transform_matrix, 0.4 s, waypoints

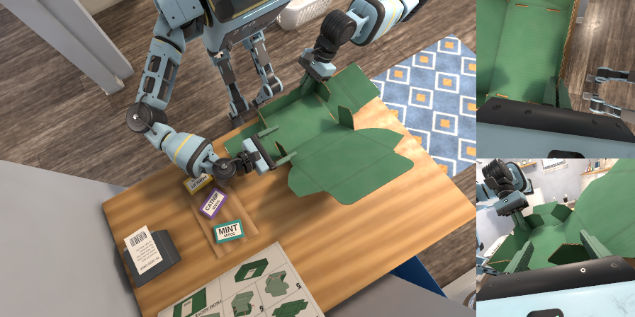R 552 -159 935, -1 99 -17, 100 1 0, 91. L 413 8 897, 15 -46 -87, -99 0 -17, 3. Base. Camera 704 -348 1581, -26 6 -96, 49 87 -8
right matrix: -0.005 1.000 -0.014 0.552 0.165 0.015 0.986 -0.159 0.986 0.002 -0.165 0.935; gripper: 0.091
left matrix: -0.076 -0.985 0.155 0.413 -0.886 -0.005 -0.463 0.008 0.457 -0.172 -0.873 0.897; gripper: 0.003
base: 0.000 0.000 0.000

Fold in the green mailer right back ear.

right matrix: 0.005 1.000 -0.022 0.530 0.170 0.021 0.985 -0.159 0.985 -0.009 -0.170 0.936; gripper: 0.082
left matrix: -0.013 -0.998 0.054 0.419 -0.884 -0.014 -0.467 0.009 0.467 -0.054 -0.883 0.898; gripper: 0.000
